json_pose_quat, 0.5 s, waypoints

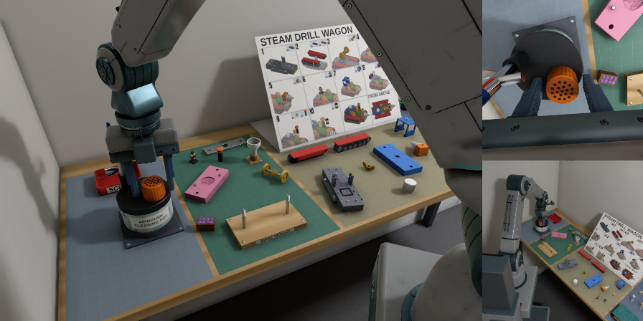R 568 -96 898, 1 0 -100, -80 -60 -1, 52. Base. Camera 233 294 1267, 32 -77 -55, -93 -36 -3
{"arm": {"position": [0.568, -0.096, 0.898], "rotation": [0.003, -0.894, 0.449, -0.002], "gripper": 0.052}, "base": [0.000, 0.000, 0.000]}

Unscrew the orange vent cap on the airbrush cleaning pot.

{"arm": {"rotation": [0.000, -0.893, 0.451, -0.003], "gripper": 0.029}}
